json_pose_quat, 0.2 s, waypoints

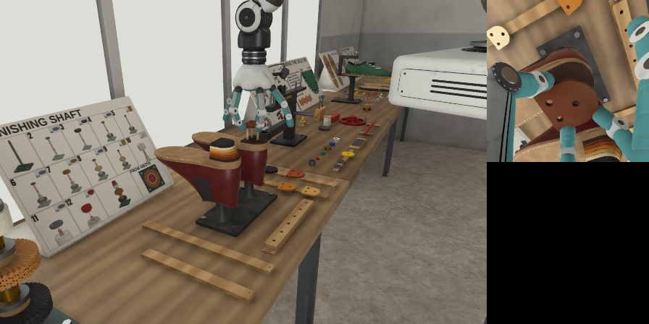R 526 183 228, 0 0 -100, -48 88 0, 54, tips 0 -36 146, 89 -29 145, 21 28 146, -19 27 146, -90 -29 145. Camera -109 771 464, 70 -61 -37, -66 -75 -1
{"arm": {"position": [0.526, 0.183, 0.228], "rotation": [0.001, -0.247, 0.969, -0.001], "gripper": 0.054, "thumb": [0.000, -0.036, 0.146], "index": [0.089, -0.029, 0.145], "middle": [0.021, 0.028, 0.146], "ring": [-0.019, 0.027, 0.146], "little": [-0.090, -0.029, 0.145]}}

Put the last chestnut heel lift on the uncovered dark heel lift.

{"arm": {"position": [0.526, 0.183, 0.221], "rotation": [0.009, -0.251, 0.968, -0.002], "gripper": 0.038, "thumb": [0.000, -0.026, 0.143], "index": [0.090, -0.029, 0.145], "middle": [0.019, 0.020, 0.144], "ring": [-0.018, 0.022, 0.145], "little": [-0.089, -0.029, 0.145]}}
